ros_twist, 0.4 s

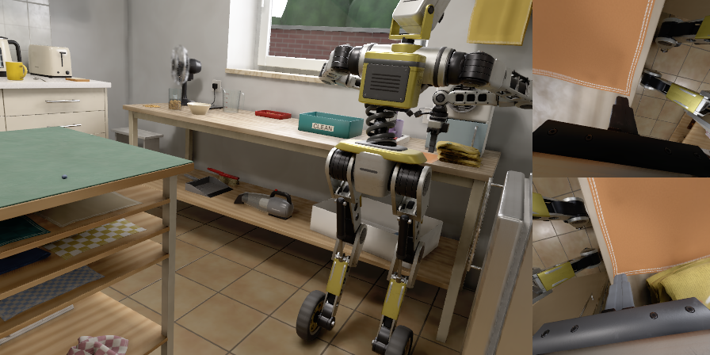R 317 -89 832, 0 0 -100, 100 3 0, 0. L 310 107 833, 0 0 -100, -100 -4 0, 0. Base. Camera -1394 -414 1121, 81 52 -28, 56 -82 8

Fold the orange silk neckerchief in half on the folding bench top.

right_twist: {linear: {x: 0.000, y: -0.003, z: -0.009}, angular: {x: 0.00, y: 0.00, z: 0.00}}
right_gripper: {position: 0.020}
left_twist: {linear: {x: 0.000, y: -0.003, z: -0.005}, angular: {x: 0.00, y: 0.00, z: 0.00}}
left_gripper: {position: 0.020}
cmd_vel: {linear: {x: 0.000, y: 0.000}, angular: {z: 0.000}}
